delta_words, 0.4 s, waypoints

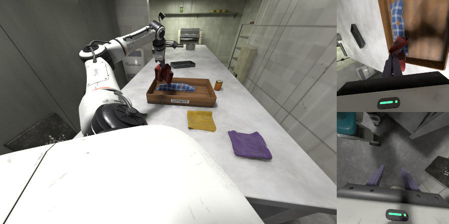R 323 314 -271, 0 100 0, 95 0 31, 61. L -34 221 796, 8 77 63, -11 64 -76, 3. Base. Head 72 38. Camera 443, 0 62 79, 100 0 0

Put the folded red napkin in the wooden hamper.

R right 0 tipaway 0 L right 3 down 22 away 76 tipaway 6 ccw 1 tipright 1 open 2 B500500500
